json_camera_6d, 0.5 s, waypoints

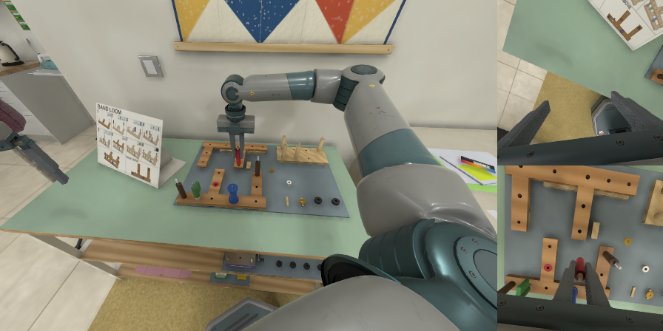R -43 -45 684, 0 73 69, 100 5 -6, 19. L -568 58 428, 0 73 69, 88 -32 34, 128. Base. Head -28 43. Camera 588, 0 -73 -69
{"right": {"position": [-0.043, -0.045, 0.684], "rotation": [0.078, -0.685, 0.725, 0.997, 0.050, -0.060], "gripper": 0.019}, "left": {"position": [-0.568, 0.058, 0.428], "rotation": [-0.470, -0.606, 0.642, 0.883, -0.322, 0.342], "gripper": 0.128}, "base": [0.000, 0.000, 0.000], "head": [-0.488, 0.756]}

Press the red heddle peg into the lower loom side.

{"right": {"position": [-0.142, 0.015, 0.665], "rotation": [0.077, -0.683, 0.726, 0.997, 0.053, -0.055], "gripper": 0.000}, "left": {"position": [-0.569, 0.058, 0.428], "rotation": [-0.470, -0.607, 0.641, 0.883, -0.323, 0.341], "gripper": 0.128}, "base": [0.000, 0.000, 0.000], "head": [-0.487, 0.756]}
